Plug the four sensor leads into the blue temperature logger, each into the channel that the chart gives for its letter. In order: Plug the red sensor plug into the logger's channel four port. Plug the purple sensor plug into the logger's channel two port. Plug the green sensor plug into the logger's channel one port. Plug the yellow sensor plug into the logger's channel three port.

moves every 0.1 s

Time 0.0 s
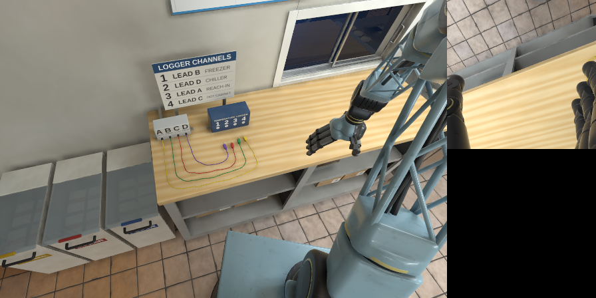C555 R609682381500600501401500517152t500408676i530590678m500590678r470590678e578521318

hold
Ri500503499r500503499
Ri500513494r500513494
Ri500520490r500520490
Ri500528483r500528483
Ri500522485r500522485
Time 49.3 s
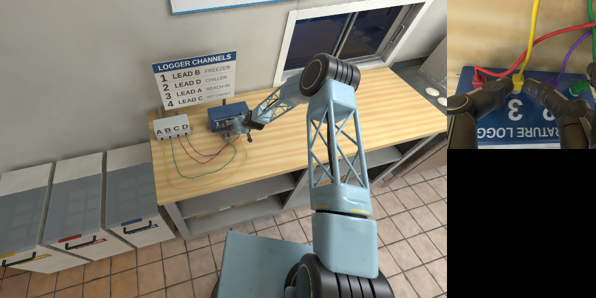C554 R517746467474580555408496462010t500477676i530594677m500510678r470593677e569595375

Rt500520492i500501500m500469483
R499500504t500522491m500466480
Rt500525489m500462477
R499500502t500527487i500499500m500459473
R499501502501501501500
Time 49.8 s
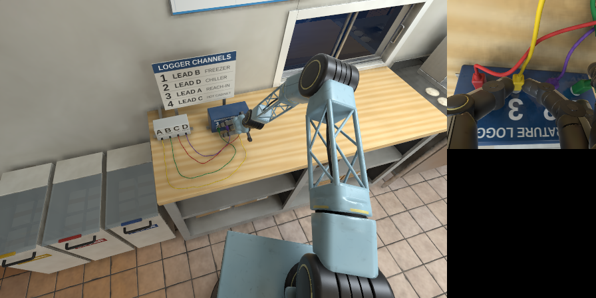C554 R517746468474580555408496462009t500478675i530595676m500510678r470594677e568595375

R499501503504500502500
R499501505506500502500
R498502506507500503500
R497501507508500503500
R497501509
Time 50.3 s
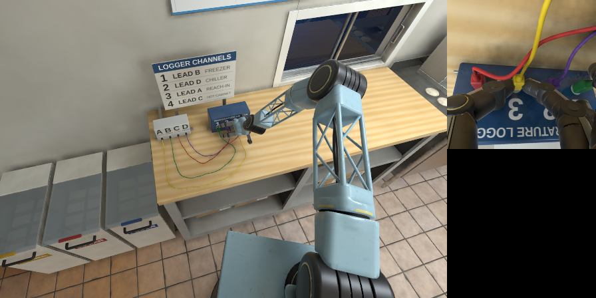C554 R517747468470573561408496461009t500479675i530596675m500511678r470594677e576600375

R497500510
R496500512
R496501513
hold
hold
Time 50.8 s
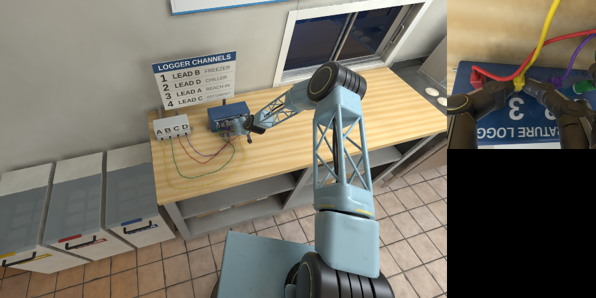C554 R516747470470573562408496460008t500479674i530597675m500511678r470594677e576601376

R497500506
R498499503
R499499500
R500499499
R500499499
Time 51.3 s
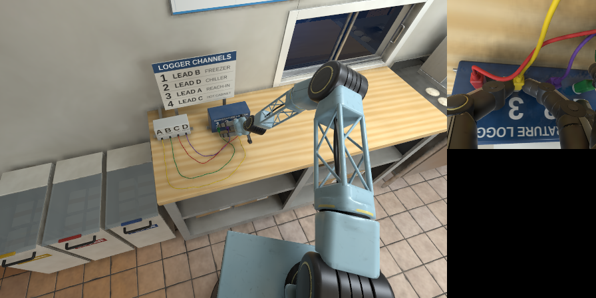C555 R517747469470572562408496460009t500479675i530597675m500511678r470594677e577600375

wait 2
Rt500524490i500501500m500463477r500503498
Rt500512496i500512493m500482490r500515492
R499499500500500501500t500499500i500522486m500506498r500522487
Rt500494501i500523485m500515500r500525483
Rt500493501i500521484m500516500r500518487
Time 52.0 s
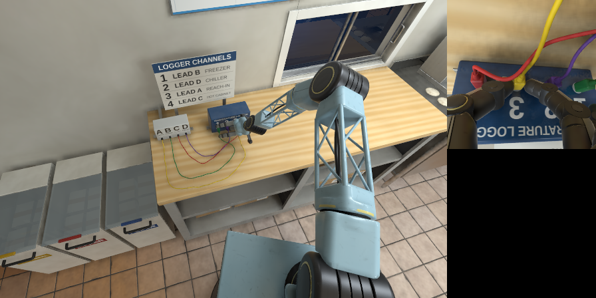C555 R517746469469572562408496460016t500477675i530614665m500516677r470614665e578601375

Rt500493501m500513501r500510492
Ri500505496m500505501r500504497
Rt500499500m500501500r500501499
Ri500499501
Rt500501500
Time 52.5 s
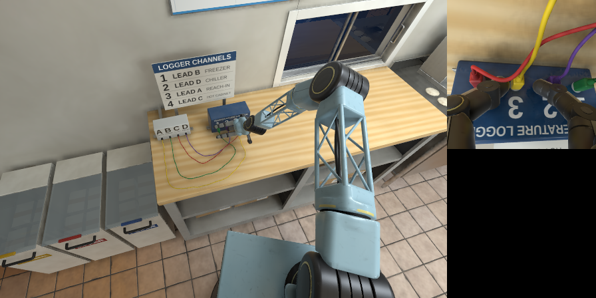C555 R516746469469572562408495460032t500471676i530626656m500526678r470624657e578601375

Ri500499501m500500501
hold
hold
hold
hold
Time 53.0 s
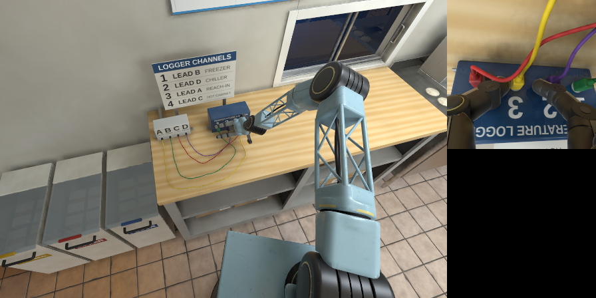C555 R517746469469572562408495460030t500472676i530625657m500526678r470625657e578601375

R501490497t500497500m500504500
R502479493t500493500m500509500
R503466487t500490500m500511499
R502461480498500499500t500489500m500511500
R501459474497500498500t500491500m500508500
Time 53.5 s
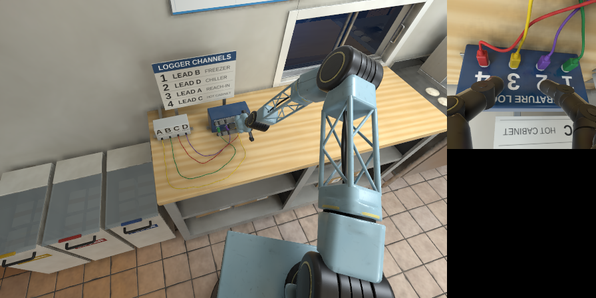C555 R517732462470573561408496460052t500462676i530625657m500537678r470625657e578588371

R499461469495499498500t500494500
R499463468495499498500
R500465470495500498500e491455480
R500473475496500498500e492465483
R499481482496500499500e493475487
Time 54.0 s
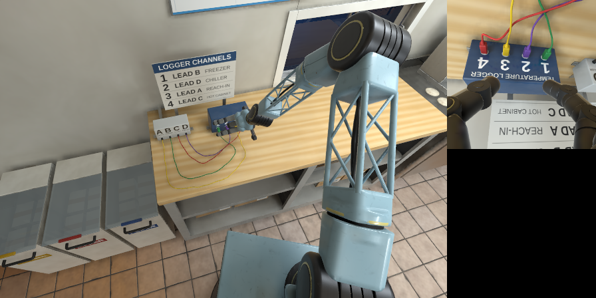C554 R517716448472578556408496460059t500458676i530625657m500540678r470625657e574565362

R499491491
hold
hold
hold
hold
